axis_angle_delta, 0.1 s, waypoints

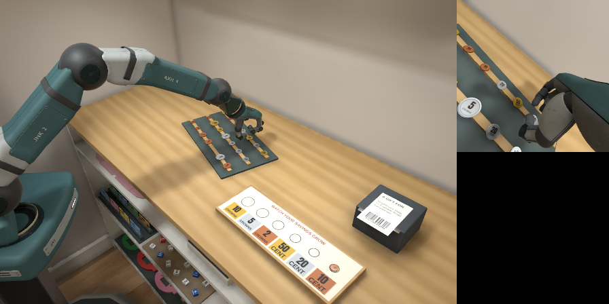R 638 388 40, 0 0 -100, 84 54 0, 10, tips 18 29 106, 18 65 108, 6 44 74. Camera 605 -563 694, -3 80 -60, 100 0 -6

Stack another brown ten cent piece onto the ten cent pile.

position: -2.5 7.4 -0.5; rotation: 0.00 0.02 1.00 5.8; gripper: 1.0; thumb: 0.0 0.0 0.0; index: 0.0 -0.1 0.0; middle: 0.0 0.0 0.0
